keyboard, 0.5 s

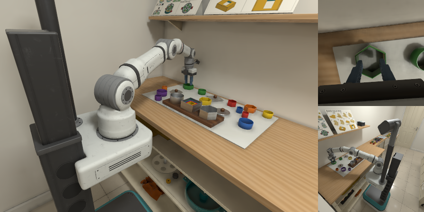R 247 382 1240, 11 99 9, 63 0 -78, 39. Base. Camera 433, 2 43 90, 100 -4 0

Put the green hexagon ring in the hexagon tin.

> f13 z14
